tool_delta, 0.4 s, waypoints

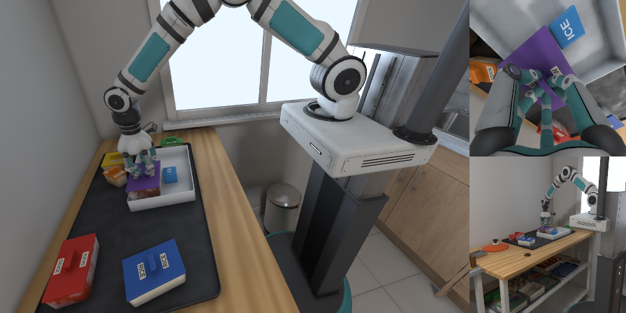R -310 441 580, 1 100 -1, 27 -1 -96, 25, tips 0 -30 145, 12 -5 146, 12 12 145, -11 11 145, -11 -5 146. Base. Camera 1428, 0 55 84, 100 -1 0

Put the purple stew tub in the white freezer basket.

R499503525500500500485t500510495i476498485m481497492r520496490l523498485 B500500500
